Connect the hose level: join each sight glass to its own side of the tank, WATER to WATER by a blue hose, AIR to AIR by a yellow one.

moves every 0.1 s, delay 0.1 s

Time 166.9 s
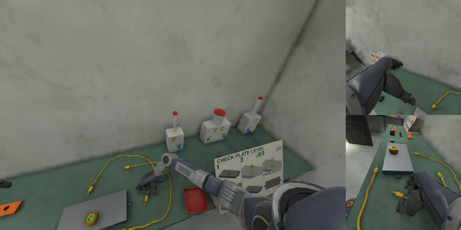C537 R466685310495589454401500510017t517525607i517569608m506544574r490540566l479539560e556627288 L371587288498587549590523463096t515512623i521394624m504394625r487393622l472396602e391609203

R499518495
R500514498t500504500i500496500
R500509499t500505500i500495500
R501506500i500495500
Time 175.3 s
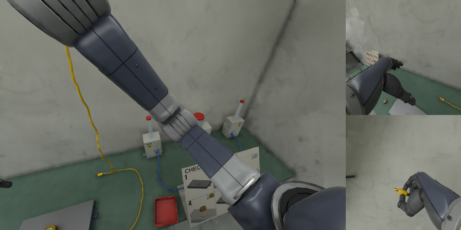C537 R434486329405491531531500595003t518534606i518557608m506546561r490543555l478543550e506557311 L371587288498587549590523463096t515512623i521394624m504394625r487393622l472396602e392609203

B500435499
B500437499
B500441499
B500446499
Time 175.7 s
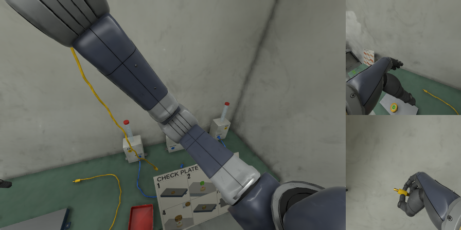C537 R433486329405491531531500595002t518534606i518557608m506545562r490543555l478542550e505557311 L371587288498587549590523463096t515512623i521394624m504394625r487393622l472396602e390609202

B500452500
B500460500
B500469500
B500477499
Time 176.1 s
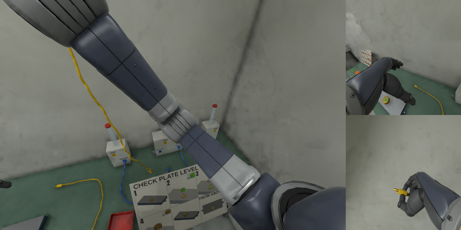C537 R433486328405490530531500595002t518534606i518557608m506545562r490543555l478542550e504557311 L370587288497587549590523463096t515512623i521394624m504394625r487393622l472396602e390609202

B500486500
hold
hold
B500500500
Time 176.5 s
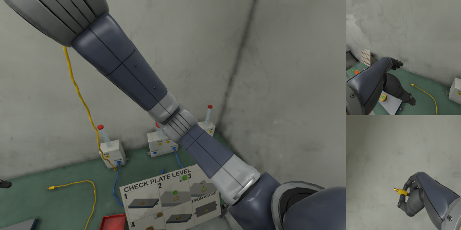C537 R433486328405490530531500595002t518534606i518557608m506545562r490543555l478542550e504557311 L370587288497587549590523463096t515512623i521394624m504394625r487393622l472396602e390609202

hold
hold
hold
hold
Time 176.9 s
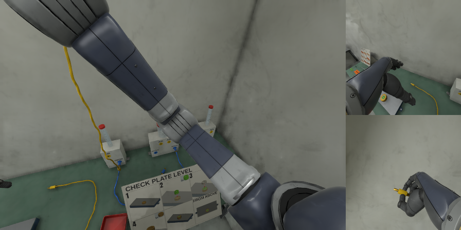C537 R433486328405491530531500595002t518534606i518557608m506545562r490543555l478542550e506557311 L371588288498587549590523463096t515512623i521394624m504394625r487393622l472396602e392609203

hold
hold
hold
hold
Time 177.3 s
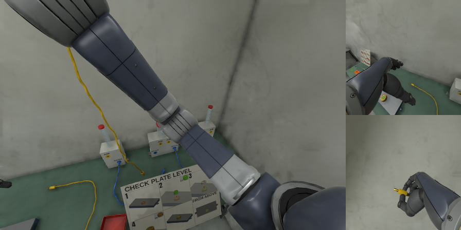C537 R433486329405491531531500595002t518534606i518557608m506545562r490543555l478542550e505557311 L371587288498587549590523463096t515512623i521394624m504394625r487393622l472396602e391609203

hold
hold
hold
hold
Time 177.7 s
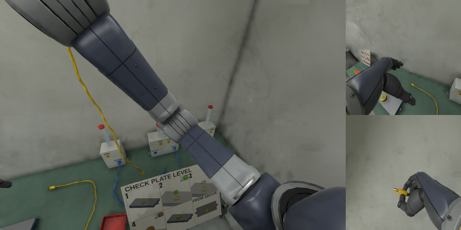C537 R433486329405491531531500595002t518534606i518557608m506545562r490543555l478542550e505557311 L371587288498587549590523463096t515512623i521394624m504394625r487393622l472396602e391609203

hold
hold
hold
hold
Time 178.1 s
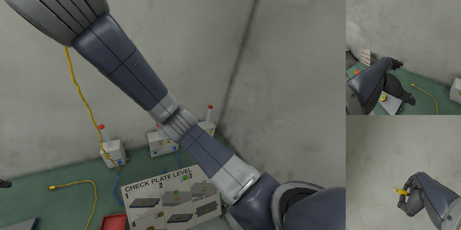C537 R433486329405491531531500595002t518534606i518557608m506545562r490543555l478542550e505557311 L371587288498587549590523463096t515512623i521394624m504394625r487393622l472396602e391609203

hold
hold
hold
hold
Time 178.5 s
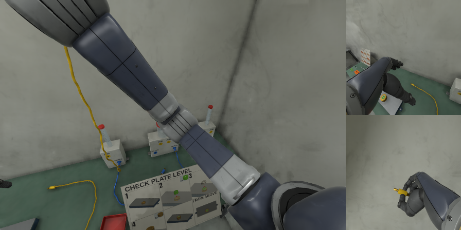C537 R433486329405491531531500595002t518534606i518557608m506545562r490543555l478542550e505557311 L371587288498587549590523463096t515512623i521394624m504394625r487393622l472396602e391609203

hold
hold
hold
hold
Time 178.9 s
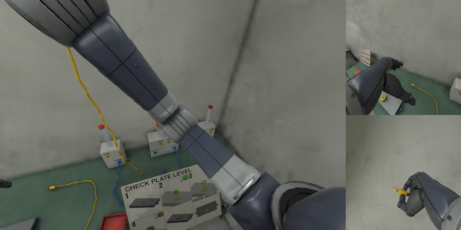C537 R433486329405491531531500595002t518534606i518557608m506545562r490543555l478542550e505557311 L371587288498587549590523463096t515512623i521394624m504394625r487393622l472396602e391609203

hold
hold
hold
hold
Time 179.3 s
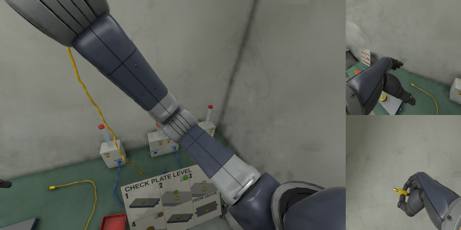C537 R433486329405491531531500595002t518534606i518557608m506545562r490543555l478542550e505557311 L371587288498587549590523463096t515512623i521394624m504394625r487393622l472396602e391609203

hold
hold
hold
hold
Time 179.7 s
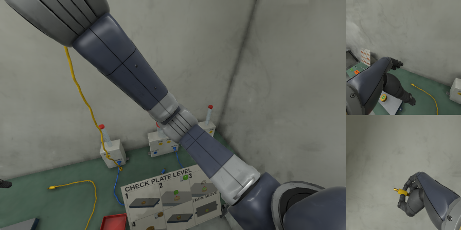C537 R433486329405491531531500595002t518534606i518557608m506545562r490543555l478542550e505557311 L371587288498587549590523463096t515512623i521394624m504394625r487393622l472396602e391609203

hold
hold
hold
hold
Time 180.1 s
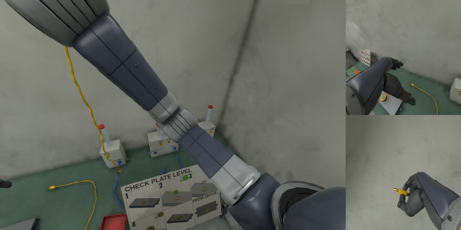C537 R433486329405491531531500595002t518534606i518557608m506545562r490543555l478542550e505557311 L371587288498587549590523463096t515512623i521394624m504394625r487393622l472396602e391609203

hold
hold
hold
hold
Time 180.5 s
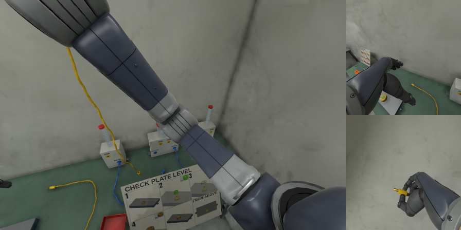C537 R433486329405491531531500595002t518534606i518557608m506545562r490543555l478542550e505557311 L371587288498587549590523463096t515512623i521394624m504394625r487393622l472396602e391609203

hold
hold
Rt501508496i502489493r500500501
hold
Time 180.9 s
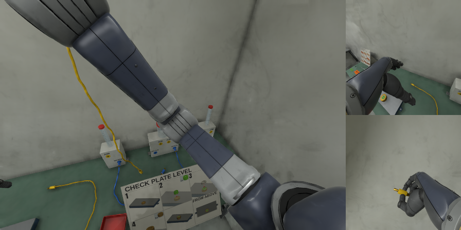C537 R433486329405491531531500595002t518534606i518557608m506545562r490543555l478542550e505557311 L371587288498587549590523463096t515512623i521394624m504394625r487393622l472396602e391609203

R502502499
R501510497
R501520497
R505531498
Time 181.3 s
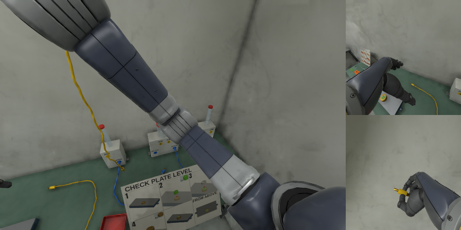C537 R433488328405491530531500595002t518533606i518557608m506545562r490543556l478542551e505559311 L371587288498587549590523463096t515512623i521394624m504394625r487393622l472396602e391609203

R512537500499500499500e514531508
R523535504499501499500t501509496
R533531508500502498500t502512495i503487492
R541527510500503498500t502514493i503485490
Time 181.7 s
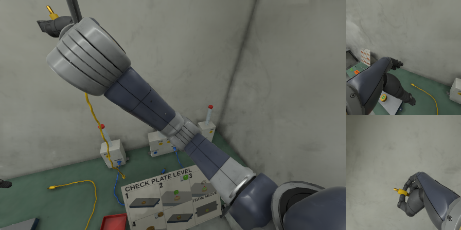C537 R437501328405492531531500595002t518533606i518557608m506545562r490543556l478542551e511572314 L371587288498587549590523463096t515512623i521394624m504394625r487393622l472396602e391609203

R544525512499503498500t502517491i504483488e531526508
R543525512499503498500t502519490i504481487e533525506
R543526512499504497500t502521488i504480486e532526503
R542527512498504497500e532527500
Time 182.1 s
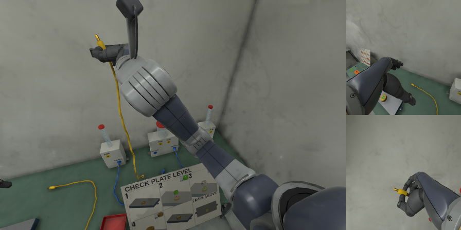C537 R456515334407495536536500593002t519533606i519556607m506545562r490543556l478542551e524585317 L371587288498587549590523463096t515512623i521394624m504394625r487393622l472396602e391609203

R541528513498503497500e533528496
R541528513498503496500e534529493
R541529512498504496500e534529489
R541530512498504496500t503520489i504481487e533530485
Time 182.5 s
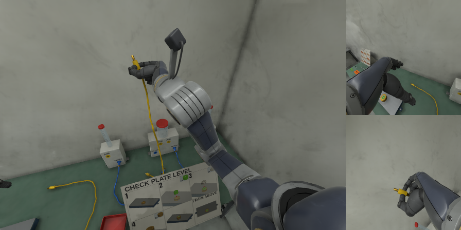C537 R474528341409500541541500591002t518534606i519556607m506545562r490543556l478542551e539597316 L371587288498587549590523463096t515512623i521394624m504394625r487393622l472396602e391609202

R540530512498504496500t503521488i504480486e532530481
R540530512498504496500t503519490i504482488r500500499
R539530512498504496500t502514493i503486491m500501499l500501499
R539530512497504495500t501510495i502490494
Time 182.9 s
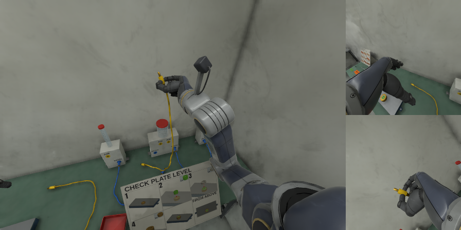C537 R492542347412507546546500589002t519533606i519556607m506545562r490543556l478542551e553611307 L371587288498587549590523463096t515512623i521394624m504394625r487393622l472396602e391609202

R539531512496504495500t501509496
R538532512496504496500m500500501e519522467
R537532512495504496500l500499501
R537532513494504495500
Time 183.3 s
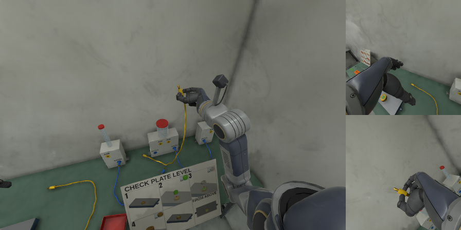C537 R509557353415516551552502586003t519533607i519557607m506546561r490543555l478543550e563623293 L371587288498587549590523463096t515512623i521394624m504394625r487393622l472396602e391609203

R536533513493504495500
R535534513493503495500t501511494i502488493
R535534513492503495500t501513493i503487492l501500500
R535534513491504496500t501511494i501488493
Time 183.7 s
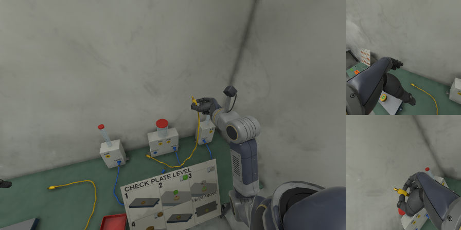C537 R525572359420527553556506582003t519533607i520557607m506546562r490543555l478542551e566629281 L371587288498587549590523463096t515512623i521394624m504394625r487393622l472396602e390609203

R535535513490504496500t501512494i500487492
R534535513490504495500t501510495i502490494
R533535514490504495500t501512494i502487493e507500493
R532536513490504496500t502515492i502485490
